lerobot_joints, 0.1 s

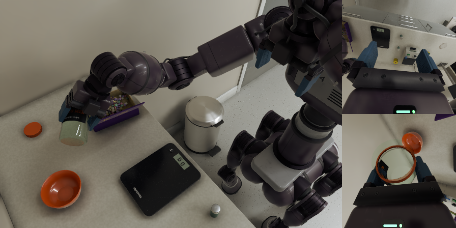R joints 67 35 -1 79 22 -92 -56, 827 -346 242, 67 -10 -74, -66 38 -65, 71. L joints 123 42 -56 100 121 -109 95, 459 -23 442, 0 0 -100, 0 100 0, 94. Torso joints 206. Camera 898 164 841, -38 -48 -79, -79 61 0
{"right_j1.pos": 67.0, "right_j2.pos": 35.4, "right_j3.pos": -0.8, "right_j4.pos": 79.3, "right_j5.pos": 22.2, "right_j6.pos": -92.4, "right_j7.pos": -56.1, "right_grip.pos": 75, "left_j1.pos": 123.2, "left_j2.pos": 41.9, "left_j3.pos": -55.9, "left_j4.pos": 99.7, "left_j5.pos": 120.8, "left_j6.pos": -108.8, "left_j7.pos": 94.7, "left_grip.pos": 100, "t1.pos": 206.1}

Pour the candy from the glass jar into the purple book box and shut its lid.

{"right_j1.pos": 70.3, "right_j2.pos": 35.3, "right_j3.pos": -6.2, "right_j4.pos": 75.3, "right_j5.pos": 22.0, "right_j6.pos": -94.6, "right_j7.pos": -61.7, "right_grip.pos": 59, "left_j1.pos": 123.2, "left_j2.pos": 41.9, "left_j3.pos": -55.9, "left_j4.pos": 99.7, "left_j5.pos": 120.8, "left_j6.pos": -108.8, "left_j7.pos": 94.7, "left_grip.pos": 100, "t1.pos": 206.2}
